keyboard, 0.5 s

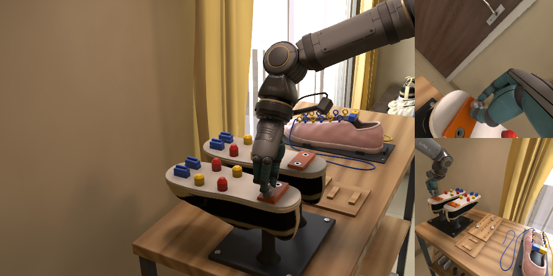R 80 429 714, 1 100 1, -50 1 -86, 8, tips 12 24 104, 13 52 105, 5 37 55. Base. Camera 612, -2 42 91, 100 6 0

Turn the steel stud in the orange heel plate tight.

> d1 f1 e48 x8 middle 0 1 -3
